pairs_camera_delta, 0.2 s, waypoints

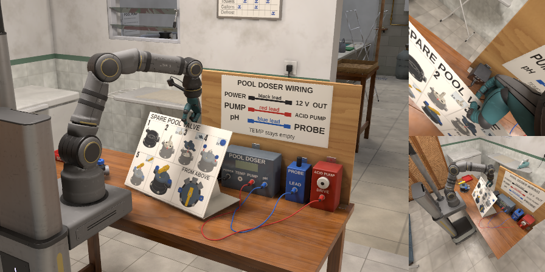R -62 -36 1633, -35 93 -8, 55 27 79, 0, tips 15 28 91, 16 45 91, 5 38 53. Base. Camera 725, 0 -95 -31

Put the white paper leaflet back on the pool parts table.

position x=+0 y=+0 z=+0 grip=+13 thumb thumb_x=+0 thumb_y=-12 thumb_z=+1 index index_x=-1 index_y=+12 index_z=+0 middle middle_x=+0 middle_y=-1 middle_z=+4 | base forward=+0 left=+0 turn_left=+0.0
